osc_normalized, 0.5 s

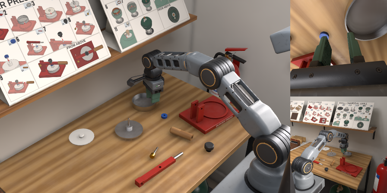R 656 -62 87, -1 1 -100, 93 -36 -2, 34. Base. Camera -263 987 1068, 55 -60 -57, -74 -68 0

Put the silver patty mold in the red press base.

[0.091, 0.032, -0.130, -0.002, -0.005, 0.069, 0.27, -0.002, 0.000, 0.000]
